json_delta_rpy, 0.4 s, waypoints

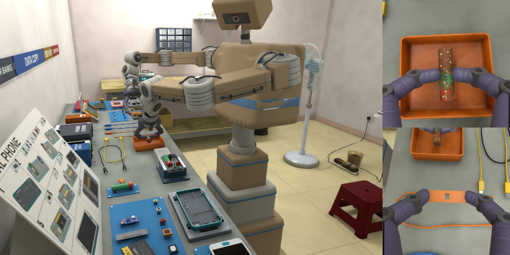R 446 -251 110, 0 67 -74, 100 -1 0, 40, tips 0 -28 145, 0 29 146. L 424 -81 37, -1 -58 -82, -100 2 0, 12, tips 0 15 130, 0 -14 131. Base. Camera 603 1021 460, -31 -90 -32, -95 32 0

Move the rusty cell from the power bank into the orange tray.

{"right": {"position": {"x": 0.0, "y": 0.2, "z": -0.1}, "grip": 0.20, "thumb": {"thumb_x": 0.0, "thumb_y": 40.1, "thumb_z": -20.1}, "index": {"index_x": 0.0, "index_y": -56.6, "index_z": -37.5}}, "left": {"position": {"x": -0.4, "y": 0.0, "z": -25.0}, "rotation": {"roll": 0.0, "pitch": -0.1, "yaw": 0.0}, "grip": 0.00, "thumb": {"thumb_x": 0.0, "thumb_y": -6.6, "thumb_z": -4.4}, "index": {"index_x": 0.0, "index_y": 9.1, "index_z": -5.0}}, "base": {"forward": 0.1, "left": -0.1, "turn_left": 0.0}}
